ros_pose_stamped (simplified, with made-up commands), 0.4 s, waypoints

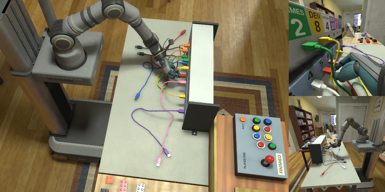R 563 22 87, 76 -1 -65, -1 -100 0, 0, tips 12 32 104, 15 47 106, 6 36 61. Base. Camera 491 -824 1262, -6 51 -86, 99 12 0
pose: {position: {x: 0.5628, y: 0.0224, z: 0.0870}, orientation: {x: 0.907, y: -0.003, z: 0.420, w: 0.003}}
gripper: {position: 0.0000}
thumb: {thumb_x: 0.0123, thumb_y: 0.0319, thumb_z: 0.1044}
index: {index_x: 0.0146, index_y: 0.0473, index_z: 0.1062}
middle: {middle_x: 0.0057, middle_y: 0.0362, middle_z: 0.0606}
base: {forward: 0.0000, left: 0.0000, turn_left: 0.000}

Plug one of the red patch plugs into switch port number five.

pose: {position: {x: 0.5777, y: 0.0272, z: 0.0889}, orientation: {x: 0.906, y: -0.001, z: 0.423, w: 0.002}}
thumb: {thumb_x: 0.0150, thumb_y: 0.0516, thumb_z: 0.0970}
index: {index_x: 0.0173, index_y: 0.0260, index_z: 0.0973}
middle: {middle_x: 0.0057, middle_y: 0.0362, middle_z: 0.0576}
base: {forward: 0.0001, left: 0.0000, turn_left: 0.000}
